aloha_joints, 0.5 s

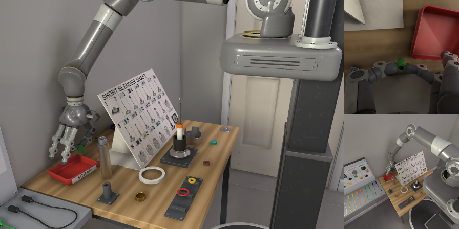R joints 1 76 19 73 -37 38 -66, 686 145 818, 3 7 -100, 12 99 8, 15, tips 0 -21 157, 30 100 174, 0 17 160, -30 102 173. Torso joints 949. Base. Camera 22 885 1326, 33 -87 -38, -94 -35 -1
[0.013, 1.331, 0.335, 1.268, -0.651, 0.671, -1.150, 0.10, 0.000, -0.021, 0.157, 0.030, 0.100, 0.174, 0.000, 0.017, 0.160, -0.030, 0.102, 0.173, 0.949, 0.000, 0.000, 0.000]

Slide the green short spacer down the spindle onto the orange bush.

[0.030, 1.211, 0.352, 1.353, -0.643, 0.717, -1.162, 0.00, 0.000, -0.017, 0.155, 0.030, 0.096, 0.176, 0.000, 0.010, 0.156, -0.030, 0.095, 0.176, 0.949, 0.000, 0.000, 0.000]
